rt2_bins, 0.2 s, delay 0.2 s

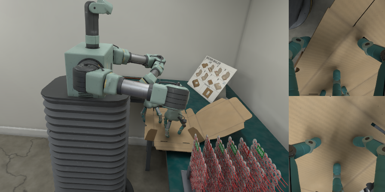R 452 -36 16, 1 0 -100, -100 2 -1, 70, tips 0 -43 145, 38 21 144, -37 21 144. L 364 101 17, 26 0 -97, 42 90 11, 95, tips 0 53 146, 53 -30 146, -46 -27 146. Base. Camera 267 -1028 661, 2 91 -41, 100 1 7

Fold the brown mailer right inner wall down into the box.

0 128 128 128 128 128 128 129 128 128 128 127 129 128 128 128 128 136 131 136 125 137 143 115 128 128 128 126 129 128 128 128 128 128 128 128
